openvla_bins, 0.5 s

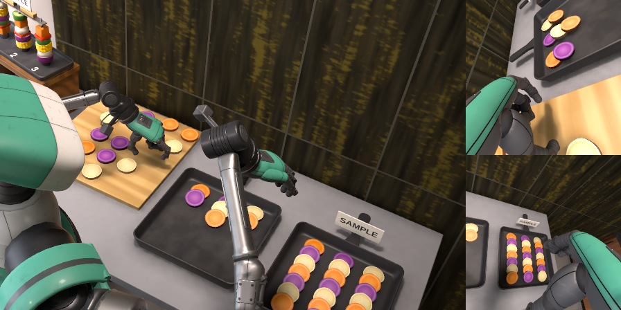R 46 75 1216, -11 72 68, 85 -30 44, 96, tips 15 -12 123, 21 106 124, 4 106 125, -13 107 122, -28 104 102. L -231 0 1734, -8 66 75, -98 -17 4, 41, tips 15 -8 117, 15 -86 118, 6 -43 74, -10 -40 66, -21 -39 60. Base. Camera 1278, 10 -72 -68

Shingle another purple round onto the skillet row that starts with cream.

128 128 128 128 128 128 255 128 128 128 128 128 128 128 128 128 128 128 128 128 128 128 69 90 168 118 102 106 109 128 128 128 128 128 128 128 128 128 128 128 128 128 128 128 128 128 128
